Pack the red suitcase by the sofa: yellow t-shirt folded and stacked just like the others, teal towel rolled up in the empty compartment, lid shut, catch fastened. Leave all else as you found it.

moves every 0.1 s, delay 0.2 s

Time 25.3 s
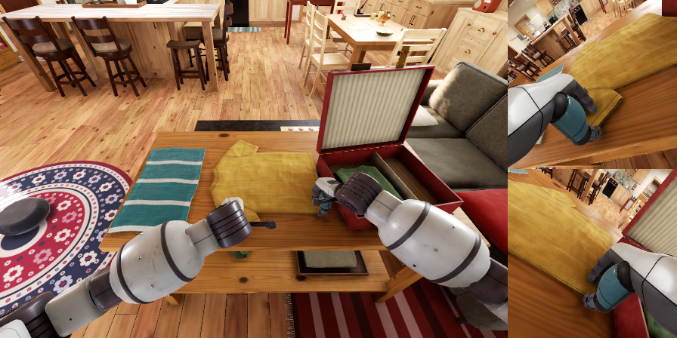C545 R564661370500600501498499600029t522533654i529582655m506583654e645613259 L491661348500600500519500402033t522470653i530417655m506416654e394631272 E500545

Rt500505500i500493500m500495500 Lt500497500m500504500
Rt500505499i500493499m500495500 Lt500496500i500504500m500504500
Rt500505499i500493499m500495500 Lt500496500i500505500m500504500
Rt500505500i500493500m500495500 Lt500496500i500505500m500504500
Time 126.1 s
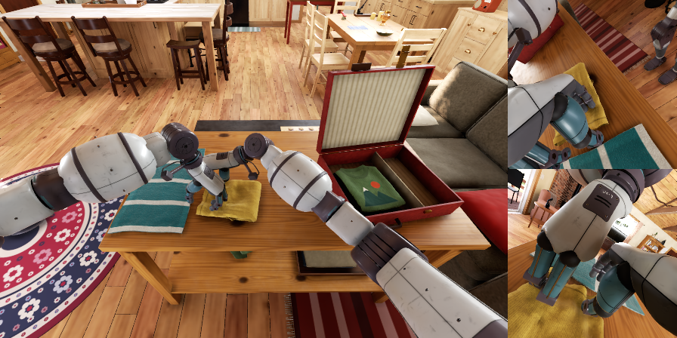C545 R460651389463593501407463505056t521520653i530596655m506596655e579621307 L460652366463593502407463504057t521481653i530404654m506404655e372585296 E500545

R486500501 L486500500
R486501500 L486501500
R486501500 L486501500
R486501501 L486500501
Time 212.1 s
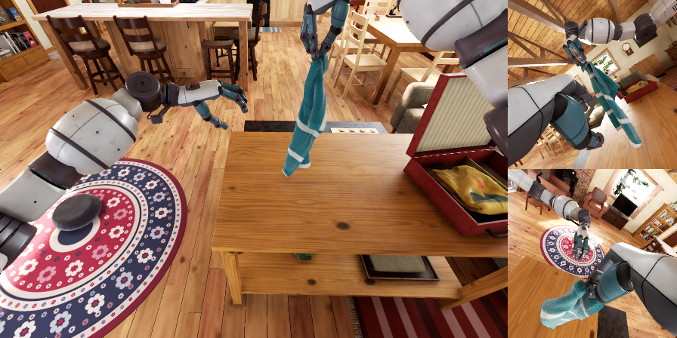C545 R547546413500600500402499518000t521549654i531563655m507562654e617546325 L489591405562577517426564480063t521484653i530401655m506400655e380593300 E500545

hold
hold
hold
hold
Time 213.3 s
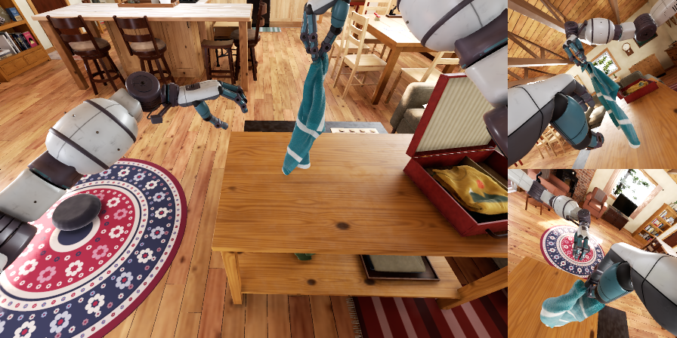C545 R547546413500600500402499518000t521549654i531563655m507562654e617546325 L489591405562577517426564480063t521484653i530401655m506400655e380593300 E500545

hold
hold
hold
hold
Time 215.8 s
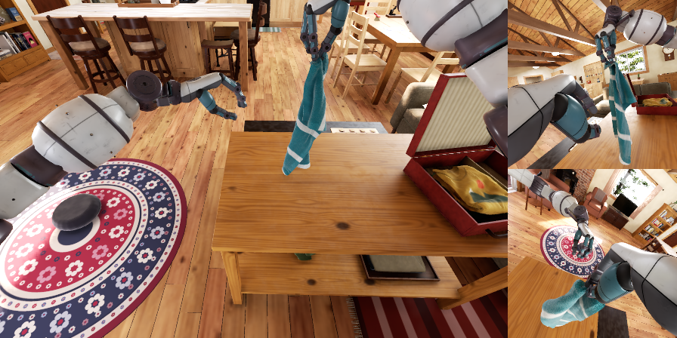C545 R547546412500600500402499518000t521549654i531563655m507562654e617546325 L493583405571570504448556435024t521465653i530421655m506421655e373584299 E500545

L512496500485489494500t500500501i500498501
L513496500485489494500m500498501e494478505
L514497499485490494500e495476506
L514496500485489494500e497476507
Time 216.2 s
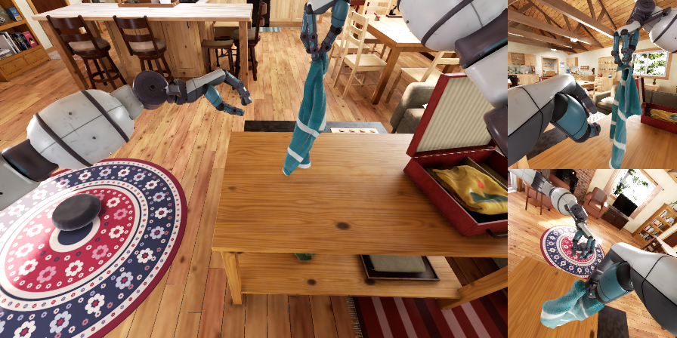C545 R547545412500600500402500518000t521549654i531563655m507562654e617546325 L498582405576565500463544418023t522464653i530420655m506421654e371577300 E500545

L515497500485489494500e500480507
L516498500485489495500
L517499500484490495500
L518499500484489495500
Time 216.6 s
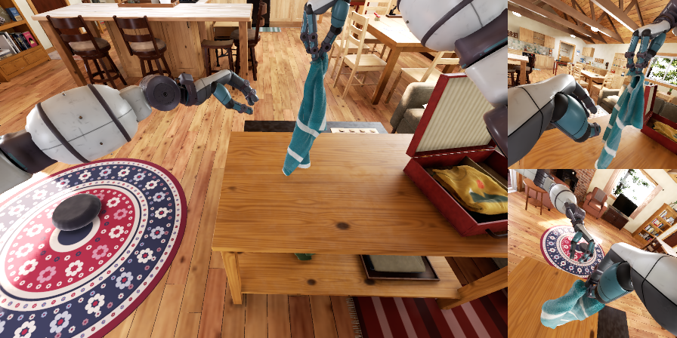C545 R547546413500600500402500518000t521549654i531563655m507562654e618546325 L504580405581559499479527406023t521464653i530420655m506420654e371569303 E500545

L518500500484489494500
L519499500485489494500
L523501500488492496500e515508511
L527501500492494497500e519507514
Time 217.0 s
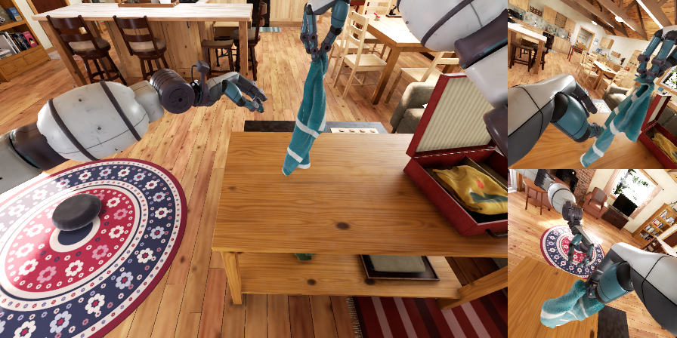C545 R547546413500600500402500518000t521549654i531563655m507562654e617546325 L511580405585552499494507400023t521464653i530420655m506420654e375570306 E500545

L533502500
R501500500 L535503501
L532503501
L527503501
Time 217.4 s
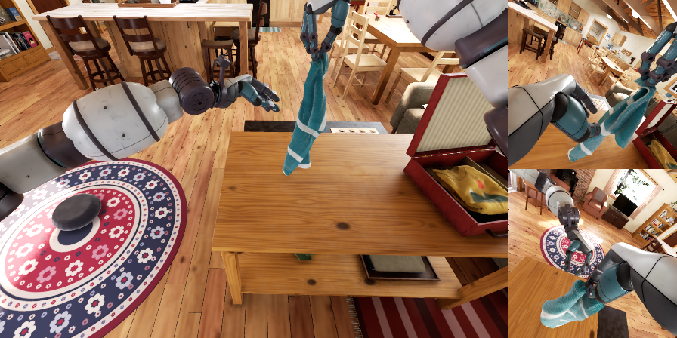C545 R547545412500600500402500518000t521549654i531563655m507562654e618546325 L523580405587550499499500400023t521464653i530420655m506420654e383574312 E500545

L520502500
L514502500
hold
L502500500
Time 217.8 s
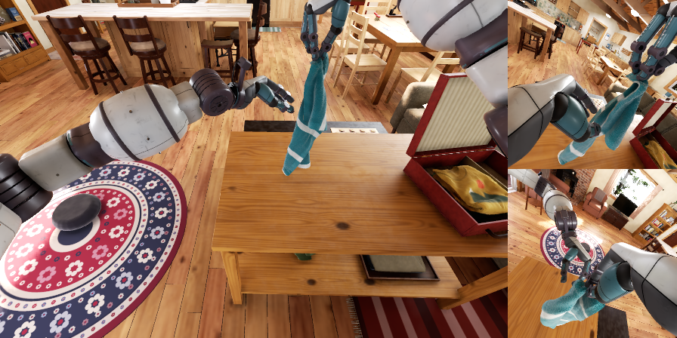C545 R547546412500600500402500518000t521549654i531563655m507562654e617546325 L532581405587550499499500400023t521464653i530420655m506420654e390577316 E500545

Le499496501
hold
hold
hold
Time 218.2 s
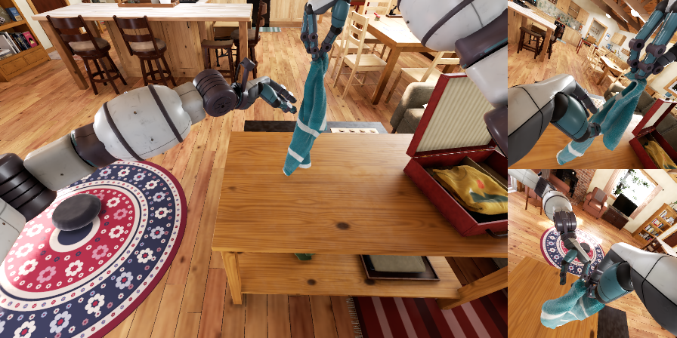C545 R547546412500600500402500518000t521549654i531563655m507562654e618546325 L533581405587550499499500400023t521464653i530420655m506420654e391576316 E500545

hold
hold
hold
hold
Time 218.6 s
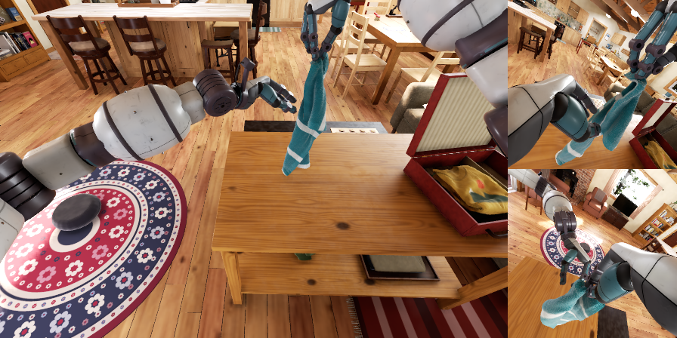C545 R547545412499600500402499518000t521549654i531563655m507562654e618546325 L533581405587550499499500400023t521464653i530420655m506420654e390576316 E500545

hold
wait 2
L501501499
L503502499
L506503498
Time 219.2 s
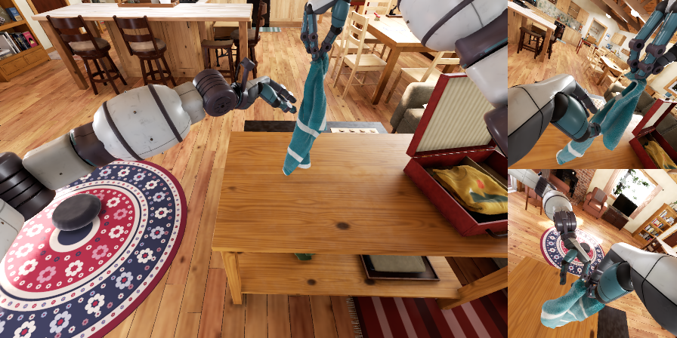C545 R547545412500600500402499518000t521549654i531563655m507562654e618546325 L533581405587550499499500400023t521464653i530420655m506420654e390576316 E500545

L508503498
L509504497
L510504498
L510505498
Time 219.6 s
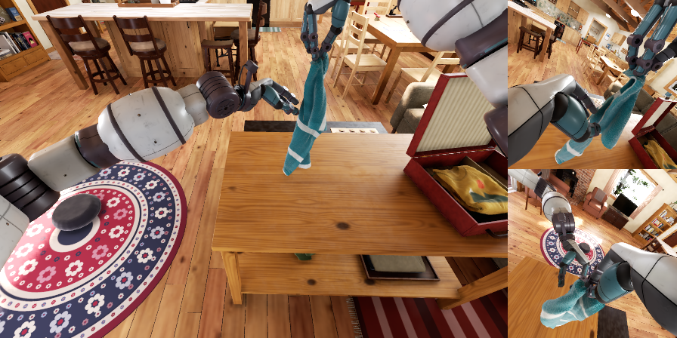C545 R547546412500600500402500518000t521549654i531563655m507562654e618546325 L536583405587550499499500400023t521464653i530420655m506420654e392578317 E500545

L511505499
L511505500
L511504500
L509503500
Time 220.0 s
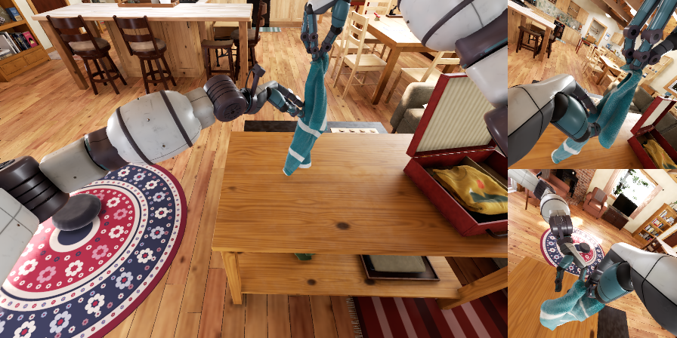C545 R547545412500600500402500518000t521549654i531563655m507562654e618546325 L540585404587550499499500400023t521464653i530420655m506420654e396580318 E500545

L508503500
L506502500
L504501500
L502500500
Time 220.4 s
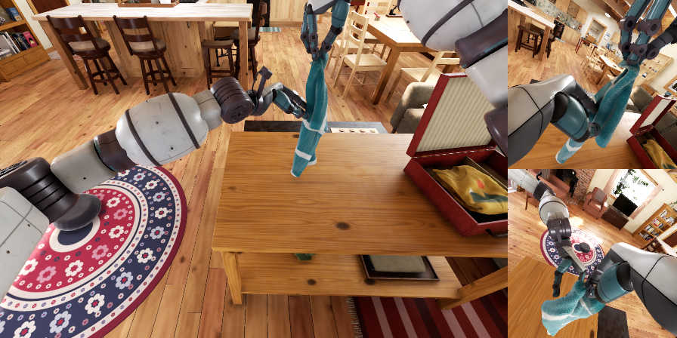C545 R547545412500600500402500518000t521549654i531563655m507562654e618546325 L543586404587550499499500400023t521464653i530420655m506420654e398581319 E500545

hold
hold
hold
hold
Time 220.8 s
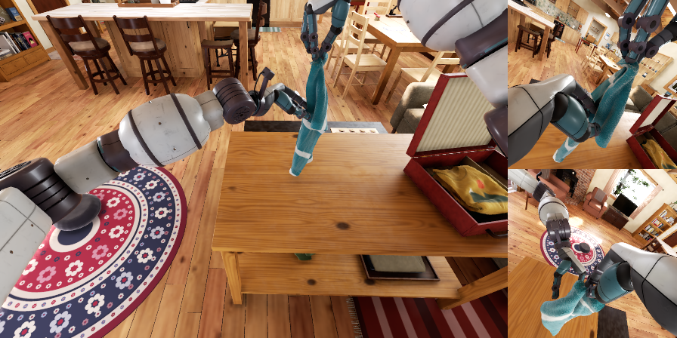C545 R547545412500600500402499518000t521549654i531563655m507562654e618546325 L544586404587550499499500400023t521464653i530420655m506420654e399582319 E500545

Lt500498500i500502500m500501500
Lt500495500i500505500m500504500
Lt500494500i500506500m500505500
Lt500494500i500506500m500505500
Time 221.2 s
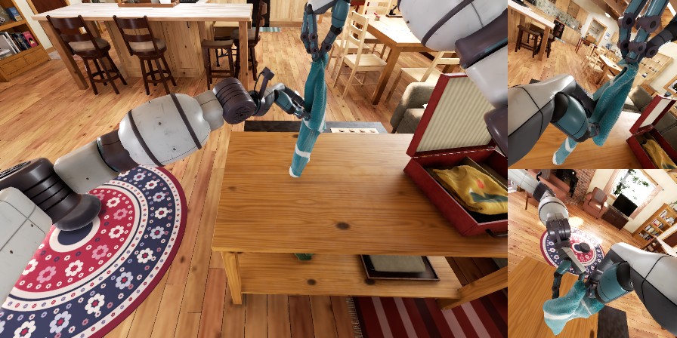C545 R547546412500600500402499518000t521549654i531563655m507562654e618546325 L544586404587550499499500400020t522462653i530422655m506421655e399582319 E500545

Lt500495500i500507500m500505500
Lt500495500i500507500m500505500
Lt500495500i500507500m500505500
Lt500495500i500507500m500505500
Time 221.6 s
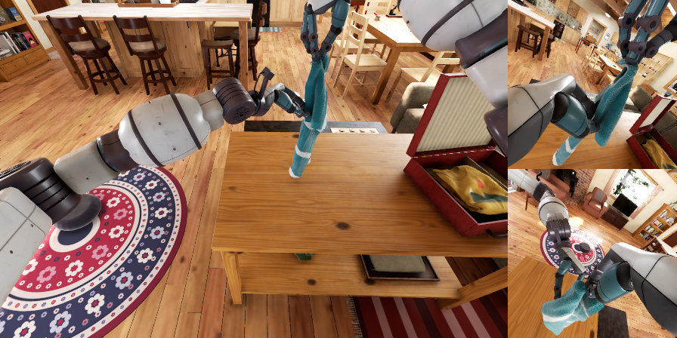C545 R547546412500600500402499518000t521549654i531563655m507562654e618546325 L544586404587550499499500400006t522455654i530430655m506428655e399582319 E500545

Lt500494500i500507499m500505500
Lt500493499i500507498m500505500
Lt500497499i500505499m500505500
Lm500506500
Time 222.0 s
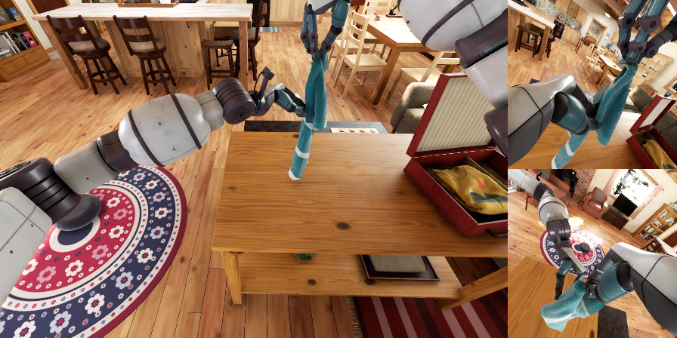C545 R547545412500600500402499518000t521549654i531563655m507562654e618546325 L544586404587550499499500400000t522454655i530434656m506434655e399582319 E500545

Lt501486496i499511496m500502498
Lt502471490i498518493m500505496
Lt504459483i498525488m501508494
Lt505459482i498526488
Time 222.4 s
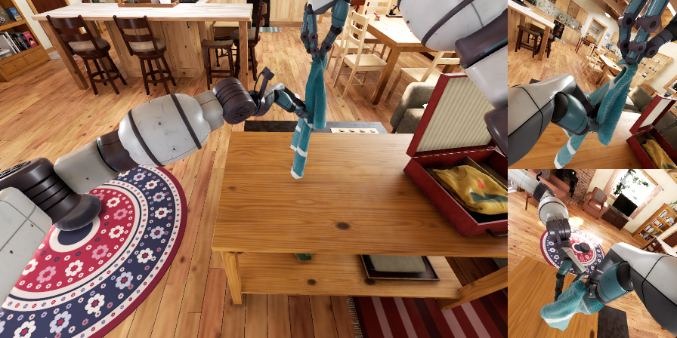C545 R547545412500600500402499518000t521549654i531563655m507562654e618546325 L544586404587550499499500400000t521454655i530436655m506439654e399582319 E500545

hold
hold
hold
hold
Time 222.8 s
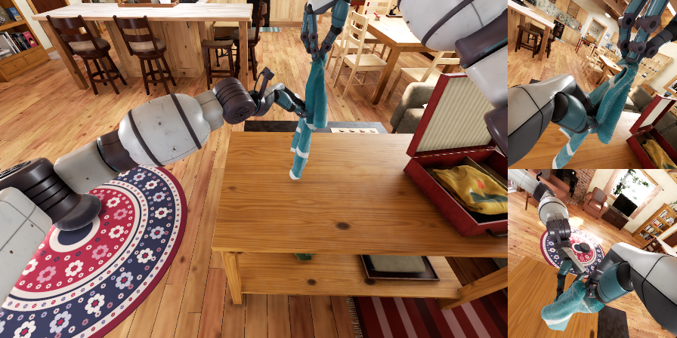C545 R547545412500600500402499518000t521549654i531563655m507562654e618546325 L544586404587550499499500400000t520450654i530435656m507442651e399582319 E500545

hold
hold
hold
hold
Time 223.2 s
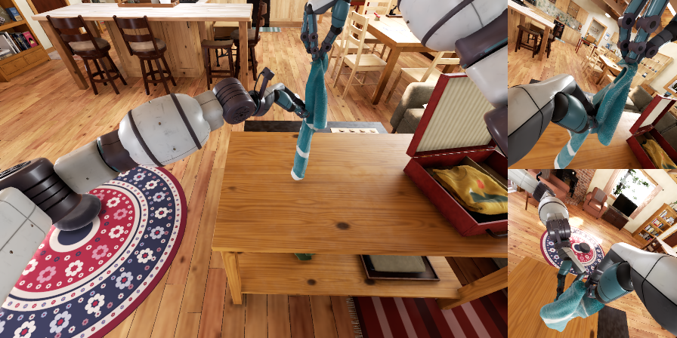C545 R547545412500600500402499518000t521549654i531563655m507562654e618546325 L544586404587550499499500400000t520450654i530435656m507442651e399582319 E500545

hold
hold
hold
hold
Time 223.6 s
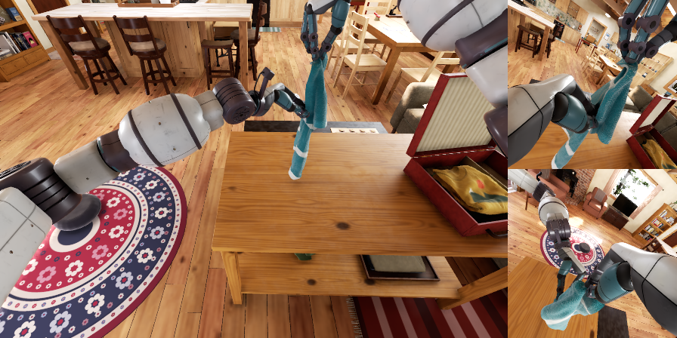C545 R547545412500600500402499518000t521549654i531563655m507562654e618546325 L544586404587550499499500400000t520450654i530435656m507442651e399582319 E500545

hold
hold
hold
hold
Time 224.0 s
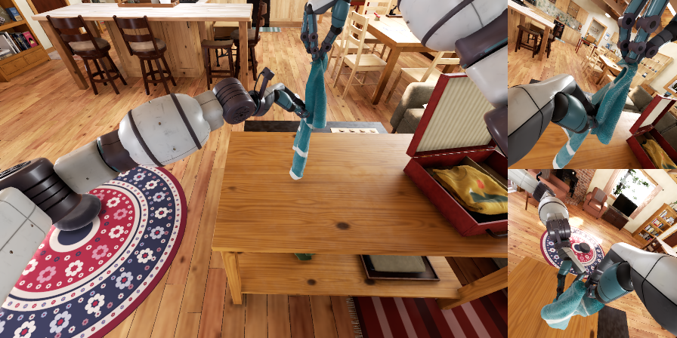C545 R547545412500600500402499518000t521549654i531563655m507562654e618546325 L544586404587550499499500400000t520450654i530435656m507442651e399582319 E500545

hold
hold
hold
hold
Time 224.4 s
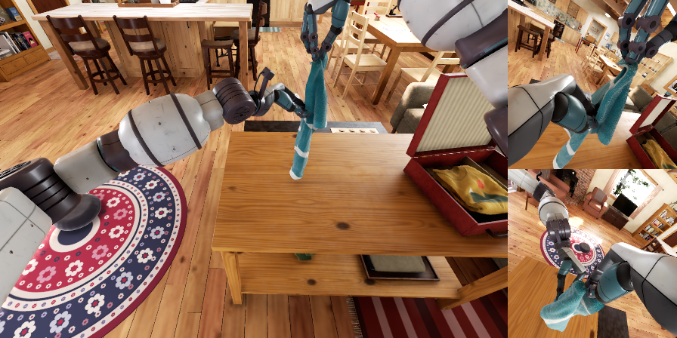C545 R547545412500600500402499518000t521549654i531563655m507562654e618546325 L544586404587550499499500400000t520450654i530435656m507442651e399582319 E500545

hold
hold
hold
hold
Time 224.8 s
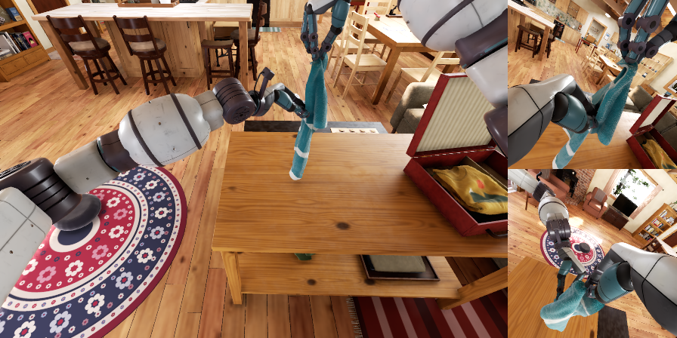C545 R547545412500600500402499518000t521549654i531563655m507562654e618546325 L544586404587550499499500400000t520450654i530435656m507442651e399582319 E500545

hold
hold
hold
hold
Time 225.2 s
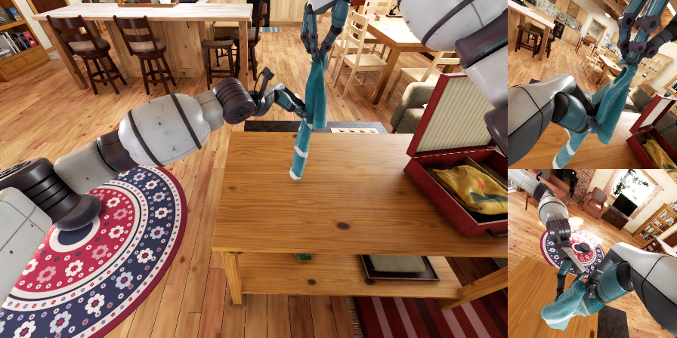C545 R547545412500600500402499518000t521549654i531563655m507562654e618546325 L544586404587550499499500400000t520450654i530435656m507442651e399582319 E500545

hold
hold
hold
hold
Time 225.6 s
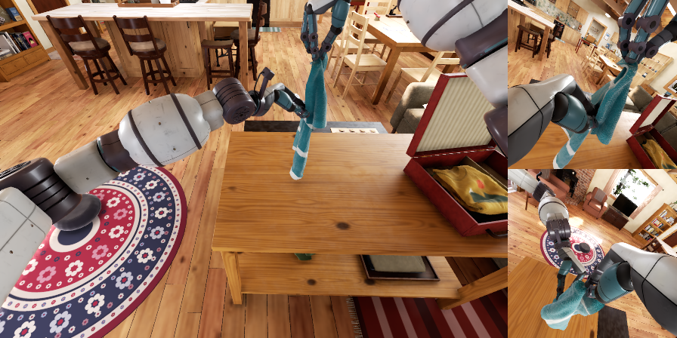C545 R547545412500600500402499518000t521549654i531563655m507562654e618546325 L544586404587550499499500400000t520450654i530435656m507442651e399582319 E500545

hold
hold
hold
hold
hold
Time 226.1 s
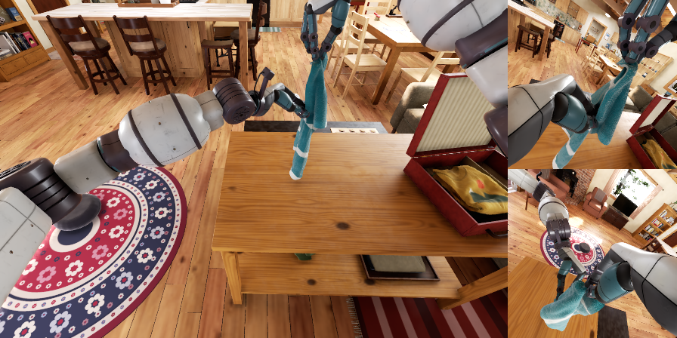C545 R547545412500600500402499518000t521549654i531563655m507562654e618546325 L544586404587550499499500400000t520450654i530435656m507442651e399582319 E500545

hold
hold
hold
hold
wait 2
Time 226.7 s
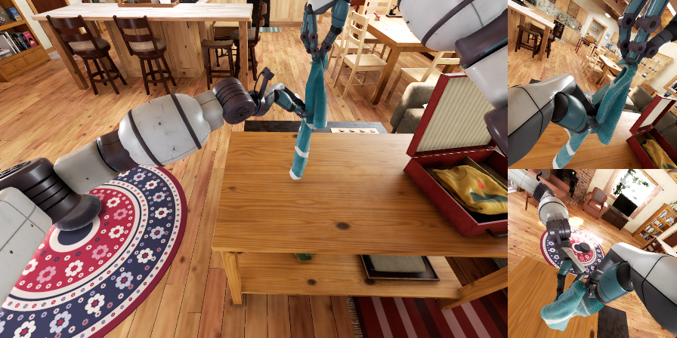C545 R547545412500600500402499518000t521549654i531563655m507562654e618546325 L544586404587550499499500400000t520450654i530435656m507442651e399582319 E500545

hold
hold
hold
hold
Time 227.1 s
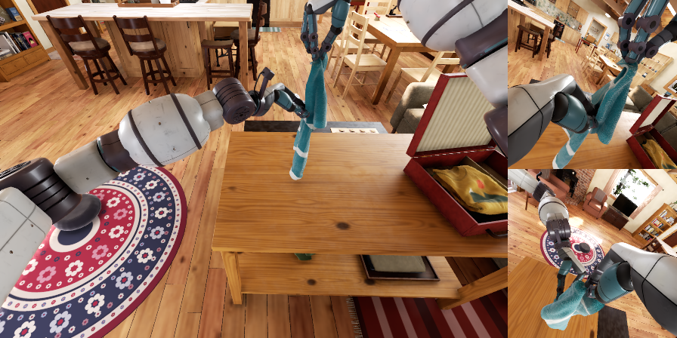C545 R547545412500600500402499518000t521549654i531563655m507562654e618546325 L544586404587550499499500400000t520450654i530435656m507442651e399582319 E500545

R499500498500501499500 L497499499499500502500
R499500496499504499500 L493498498499500504500e493488502
R498500494499507498500 L488496496499500506500e490482502
R498500492499508498500 L484496495498500508500
R497500491500510498500 L481493494498500510500
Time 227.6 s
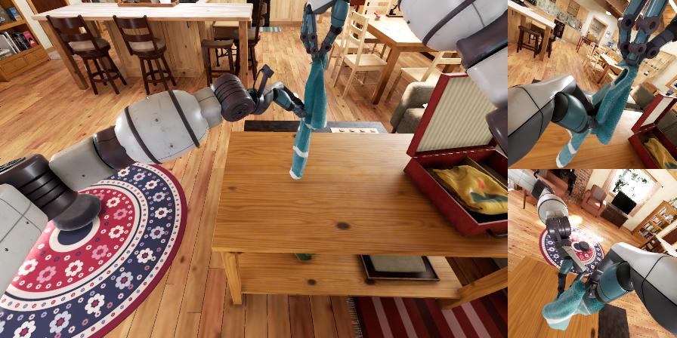C545 R547545411501600499403501523000t521548654i531563655m507562654e619546324 L541586403584554499499499400000t520450654i530435656m507442651e397578319 E500545

R498501490500511498500 L480493493497500511500
R498502489499512498500 L480492492497501512500
R497501488499512498500 L480491493497502512500
R497502487498512498500e511497493 L480490493497503511500
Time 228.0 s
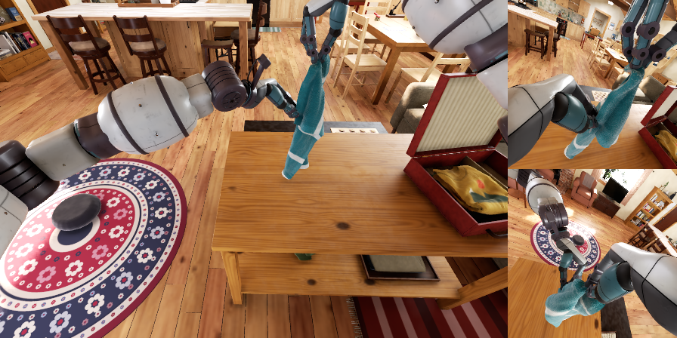C545 R546546407504600498407504537000t521548654i531563655m507562654e623547322 L533583401576565497500496400000t520450654i530435656m507442651e392569319 E500545

R497502487498511497500 L481490493497504510500
R498502488498511497500 L481488493497504510500
R497503487499511498500 L482488492497504510500e492475500
R498503487499511498500 L483487492497504509500e493475500
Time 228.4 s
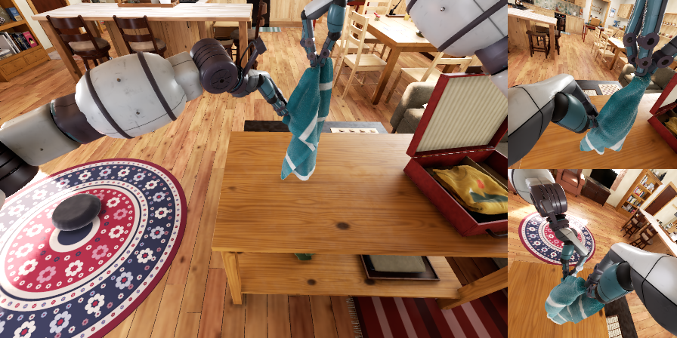C545 R545547403507600496413508549000t521549654i531563655m507562654e626546320 L526580398567574492496492400000t521450654i530435656m507442651e389562319 E500545

R497503486498511498500 L483486492497504509500
R497502486498511497500 L484486491497504510500i498528487
R497503485498511497500 L484486490497505510500
R497503485497511498500 L486485489498505509500
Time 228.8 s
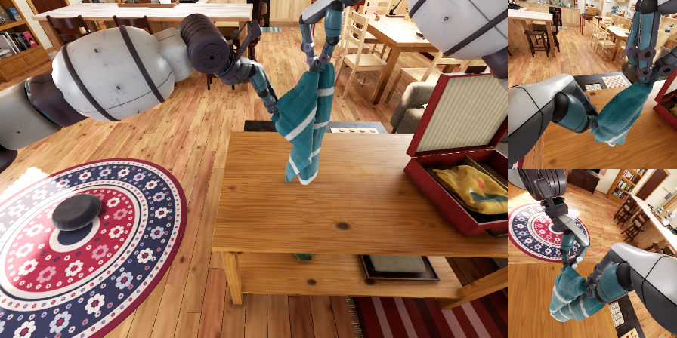C545 R544548396510599492424513563000t522549654i531563655m507562654e630546317 L517575394555582485492487401000t521449654i530435656m507442651e385551319 E500545

R497504485497510498500 L486485489498505509500
R497503485497509498500 L488484489498505508500
R497503485497509498500 L488485489497505508500
R497504485497510498500 L488484488497504508500
